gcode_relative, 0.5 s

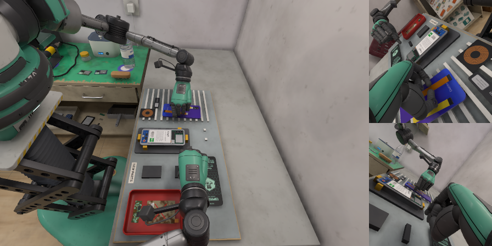R 492 -72 70, -1 63 -77, 1 77 63, 0, tips 21 44 80, 17 48 124, 6 44 74, -10 40 66, -22 39 60. L 468 162 23, 0 -3 -100, 12 99 -3, 1, tips 18 -35 105, 19 -57 107, 6 -44 67, -10 -40 60, -21 -40 54. Base. Camera 457 -335 538, 6 65 -75, 100 -2 6

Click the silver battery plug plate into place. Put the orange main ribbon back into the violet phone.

T2 G91 G1 X-2.3 Y-6.5 Z20.9 A0.0 B0.0 C0.5 S0.0
T2 M100 (thumb) 0.8 -1.9 0.7
T2 M100 (index) 1.0 1.6 0.2
T2 M100 (middle) 0.1 -1.1 -2.4
T2 M100 (ring) -0.8 -1.6 -1.0
T2 M100 (little) -0.5 -1.2 -1.3
